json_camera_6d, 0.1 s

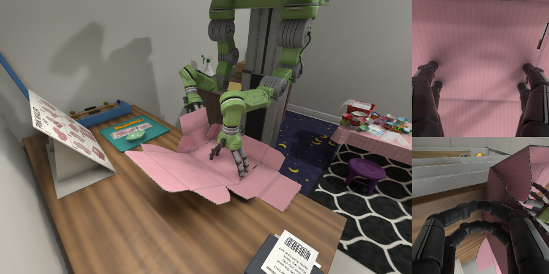R -43 -61 897, 18 98 -8, 69 -18 -70, 0, tips 18 -8 142, 18 2 141, -18 5 141, -18 -5 141. L 89 105 750, 1 84 54, 73 36 -58, 126, tips 18 74 146, 18 -74 147, -18 -74 147, -18 74 147. Base. Camera 1287, -1 -84 -54
{"right": {"position": [-0.043, -0.061, 0.897], "rotation": [0.705, -0.073, 0.706, 0.687, -0.179, -0.705], "gripper": 0.000, "thumb": [0.018, -0.008, 0.142], "index": [0.018, 0.002, 0.141], "middle": [-0.018, 0.005, 0.141], "ring": [-0.018, -0.005, 0.141]}, "left": {"position": [0.089, 0.105, 0.750], "rotation": [0.683, -0.396, 0.613, 0.730, 0.364, -0.579], "gripper": 0.126, "thumb": [0.018, 0.074, 0.146], "index": [0.018, -0.074, 0.147], "middle": [-0.018, -0.074, 0.147], "ring": [-0.018, 0.074, 0.147]}, "base": [0.000, 0.000, 0.000]}

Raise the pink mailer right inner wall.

{"right": {"position": [-0.035, -0.066, 0.860], "rotation": [0.731, -0.143, 0.668, 0.659, -0.109, -0.744], "gripper": 0.006, "thumb": [0.018, -0.016, 0.144], "index": [0.018, 0.010, 0.145], "middle": [-0.018, 0.013, 0.144], "ring": [-0.018, -0.012, 0.144]}, "left": {"position": [0.093, 0.121, 0.764], "rotation": [0.689, -0.413, 0.595, 0.724, 0.364, -0.586], "gripper": 0.117, "thumb": [0.018, 0.068, 0.149], "index": [0.018, -0.066, 0.150], "middle": [-0.018, -0.059, 0.152], "ring": [-0.018, 0.066, 0.150]}, "base": [0.000, 0.000, 0.000]}
